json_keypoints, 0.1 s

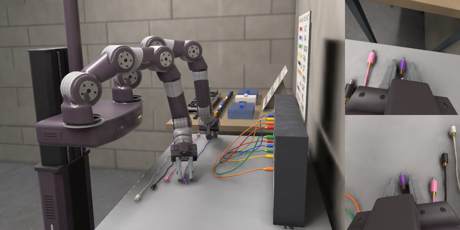R 348 -28 18, 20 -69 -70, -96 -28 1, 29. L 351 545 18, 3 71 -70, 100 -4 0, 29. Base. Camera 641 -1209 510, -26 94 -21, 96 26 -3
{"right": {"points": [324.7, 54.4, 102.3, 372.0, -21.2, 18.3, 324.7, -35.2, 18.7]}, "left": {"points": [347.6, 459.7, 102.6, 375.2, 544.3, 18.4, 326.3, 546.1, 18.4]}, "base": [0.0, 0.0, 0.000]}

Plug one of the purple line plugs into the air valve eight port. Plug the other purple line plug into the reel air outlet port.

{"right": {"points": [324.7, 53.8, 100.1, 371.6, -21.6, 15.7, 324.4, -35.6, 16.3]}, "left": {"points": [347.7, 460.3, 101.0, 375.3, 544.6, 16.5, 326.4, 546.5, 16.6]}, "base": [-0.1, 0.0, 0.000]}
